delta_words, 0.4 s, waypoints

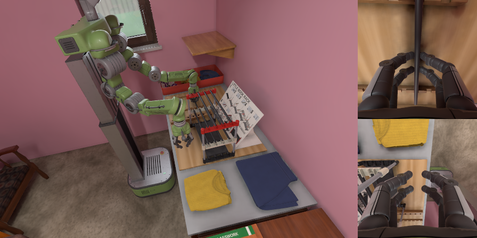R -69 711 611, 0 100 0, -98 0 -20, 18, tips 19 -17 147, 18 17 147, -18 17 146, -18 -17 146. L 23 917 1295, 0 100 0, 98 0 17, 9, tips 18 12 147, 18 -13 147, -18 -13 147, -18 11 147. Base. Camera 952, -9 66 75, 99 13 0

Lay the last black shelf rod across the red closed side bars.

R right 0 open 1t500500500i500500500m500500500r500500500 L left 3 up 55 tipaway 1 ccw 1 tipright 3 close 9t500486493i500521490m500520490r500480490 B500500500
